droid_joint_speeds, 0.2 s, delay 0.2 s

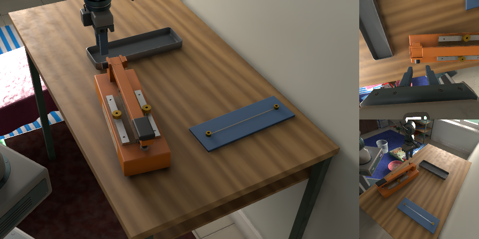R joints 16 16 15 110 -6 54 38, 506 -43 178, 0 0 -100, -60 -80 0, 34. Torso joints 450. Base. Camera -327 -757 909, 64 36 -68, 52 -86 4

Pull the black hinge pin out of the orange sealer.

[-0.02, 0.08, -0.02, 0.04, -0.03, -0.12, 0.02, 0.69, 0.000, 0.000, 0.000, 0.00]
